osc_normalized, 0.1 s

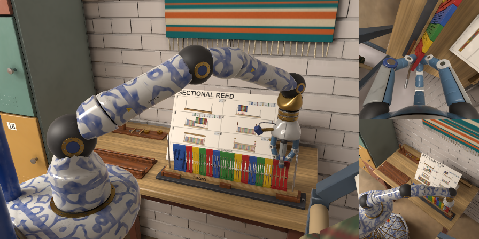R 598 -284 135, -5 0 -100, 94 33 -5, 2, tips 0 -14 146, 6 4 145, -4 4 145. Base. Camera -251 -632 664, 67 63 -39, 67 -74 -3

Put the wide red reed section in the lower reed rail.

[0.001, 0.000, -0.008, 0.000, 0.000, 0.000, 0.86, 0.000, 0.000, 0.000, 0.000, 0.000, 0.000, 0.000, 0.000, 0.000, 0.000, 0.000, 0.000]
